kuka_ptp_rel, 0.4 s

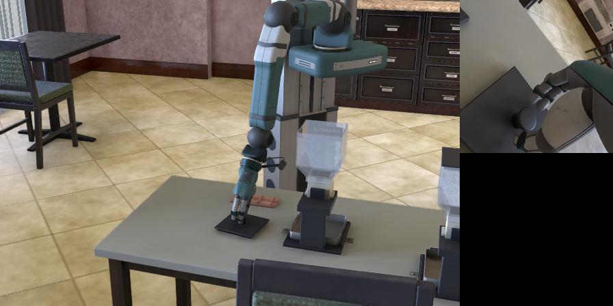R joints 65 77 92 -24 -16, 294 -497 762, -16 -6 -99, 61 -79 -5, 42, tips 15 19 124, 24 75 125, 6 77 125. Torso joints 791. Base. Camera 1693 -1330 1585, -81 46 -36, 50 87 -1

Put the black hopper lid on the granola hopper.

PTP_REL {A1 0.04, A2 1.31, A3 -1.11, A4 -0.19, A5 -0.03}
GRIP(31.2)
SET_thumb({thumb_x 0.2, thumb_y 4.9, thumb_z 0.1})
SET_index({index_x 0.0, index_y -3.1, index_z 0.0})
SET_middle({middle_x 0.0, middle_y -4.7, middle_z 1.0})
